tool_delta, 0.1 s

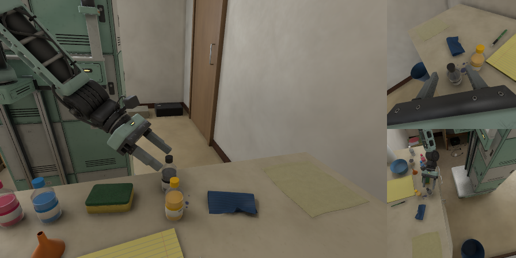R -67 269 405, 80 59 -14, -17 0 -99, 66. Camera 1166, 2 42 91, 100 -5 0

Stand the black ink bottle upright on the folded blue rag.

R483500530500500500500
